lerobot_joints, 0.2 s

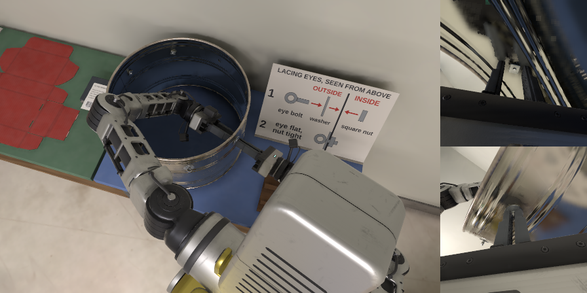R joints 56 3 -94 75 4 21 -86, 360 259 205, -7 100 0, 74 5 -67, 6. L joints 70 75 -114 81 9 82 90, 358 293 207, 7 -100 0, 71 5 -71, 30. Torso joints 474. Base. Camera -7 46 1117, 32 25 -91, 64 -77 1
{"right_j1.pos": 55.9, "right_j2.pos": 2.7, "right_j3.pos": -93.6, "right_j4.pos": 75.1, "right_j5.pos": 3.7, "right_j6.pos": 20.9, "right_j7.pos": -85.9, "right_grip.pos": 5, "left_j1.pos": 69.7, "left_j2.pos": 75.1, "left_j3.pos": -114.2, "left_j4.pos": 81.4, "left_j5.pos": 8.9, "left_j6.pos": 82.1, "left_j7.pos": 90.3, "left_grip.pos": 27, "t1.pos": 474.2, "forward.pos": 0.0, "left.pos": 0.0, "turn_left.pos": 0.0}

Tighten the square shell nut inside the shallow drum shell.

{"right_j1.pos": 55.9, "right_j2.pos": 2.7, "right_j3.pos": -93.7, "right_j4.pos": 75.1, "right_j5.pos": 3.8, "right_j6.pos": 20.8, "right_j7.pos": -85.8, "right_grip.pos": 0, "left_j1.pos": 69.5, "left_j2.pos": 75.1, "left_j3.pos": -114.1, "left_j4.pos": 81.2, "left_j5.pos": 9.1, "left_j6.pos": 82.3, "left_j7.pos": 89.9, "left_grip.pos": 27, "t1.pos": 474.2, "forward.pos": -0.1, "left.pos": 0.0, "turn_left.pos": 0.0}
